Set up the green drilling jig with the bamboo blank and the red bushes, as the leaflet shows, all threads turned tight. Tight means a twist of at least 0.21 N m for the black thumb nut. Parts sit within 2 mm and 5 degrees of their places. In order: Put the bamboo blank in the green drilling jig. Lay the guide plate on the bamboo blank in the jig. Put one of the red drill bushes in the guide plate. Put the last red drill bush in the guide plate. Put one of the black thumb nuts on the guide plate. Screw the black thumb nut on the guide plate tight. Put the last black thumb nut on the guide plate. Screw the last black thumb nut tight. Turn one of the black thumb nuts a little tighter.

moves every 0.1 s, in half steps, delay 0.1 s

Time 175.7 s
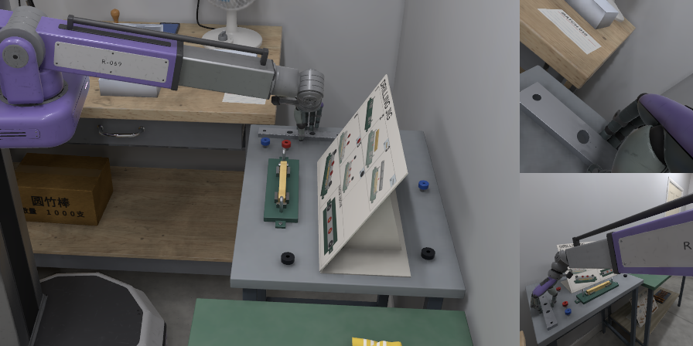C534 R532744664500600500505500600029t516525621i520570623m504569623r487568619l472568608e509688634

Ri500491498
Rt501521493
hold
R499488498
R498470497
R490450490500508500500
R475438478500518500500
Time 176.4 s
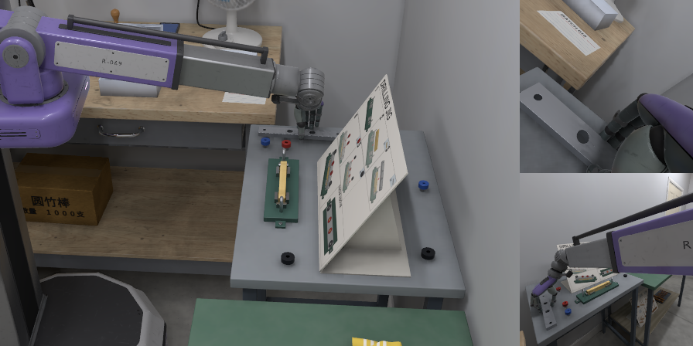C534 R532742664500600500505500600029t516525621i521569623m504568623r487567619l472567608e509687634

R460440464500528500500
R451452454500536500500
R451468447500540500500
R456476443500542500500
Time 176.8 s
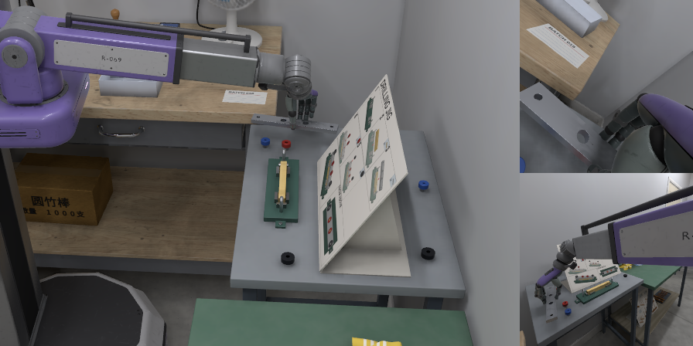C534 R525731658500600500522500598029t516525621i521569623m504568623r487567619l472567608e498678629

R463480443500542500500t499521493
R469480439500542500500
R478480437499542498500
R488480433499542498500
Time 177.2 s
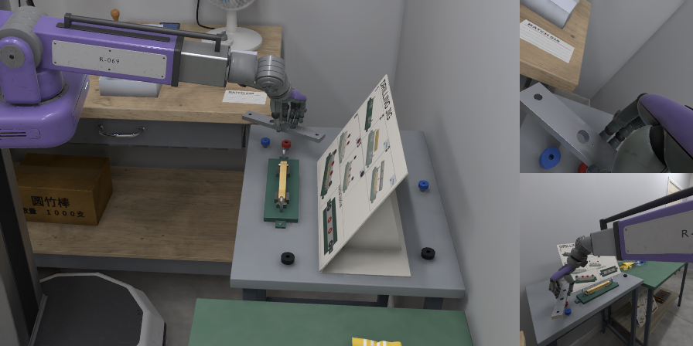C534 R518728647500600500549500587029t516525621i521569623m504568623r487567619l472567608e482674621

R495484433500542500500
R500488430500542500500
R501492431498542501500
R502494430498542501500
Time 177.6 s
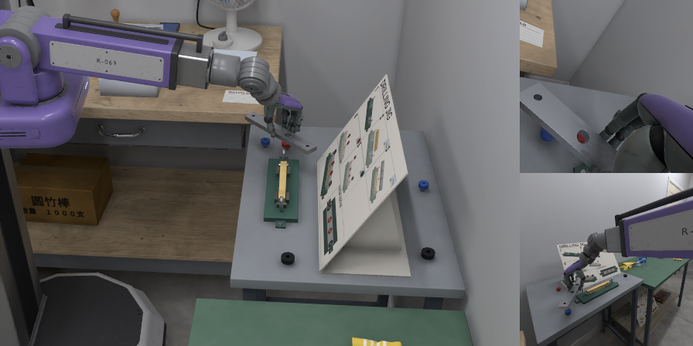C534 R516725634500600501572499569029t516525621i521569623m504568623r487567619l472567608e473672613

R505496431498542501500
R505496431499540498500
R505494431499542498500
R504492432499542498500
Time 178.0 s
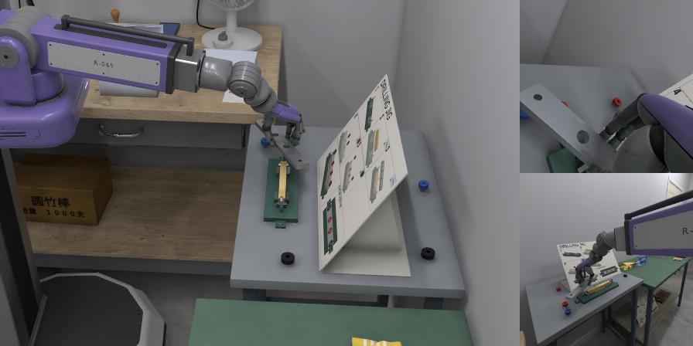C534 R517724620500600500589500546029t516525621i521569623m504568623r487567619l472567608e469671607

R503488437498540501500t498520493r501497499
R503486442498536501500
R503488449498532501500
R502492454499530498500
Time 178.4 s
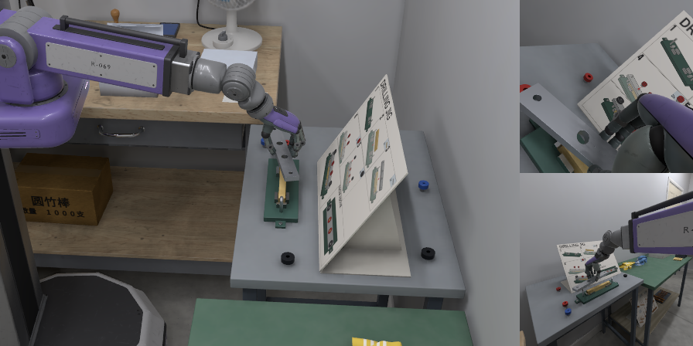C534 R517723608500600500598500520029t515525621i521569623m504568623r487568619l472567608e466670603

R502502464499524498500
R502514472497520500500
R501522480498512501500
R499524488500506500500
